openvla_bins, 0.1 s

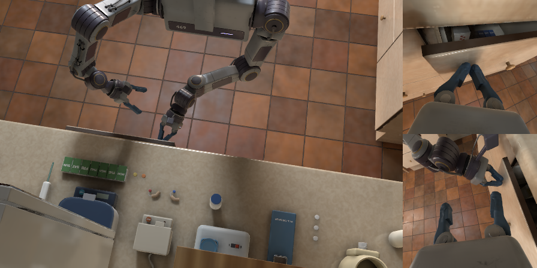R -219 -121 1452, 76 33 55, -17 93 -32, 72. L -147 19 1527, -48 84 26, -80 -54 25, 0. Base. Camera 1602, -1 -32 -95

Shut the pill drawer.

128 128 128 128 128 128 254 127 132 127 128 128 128 1 128 128 128
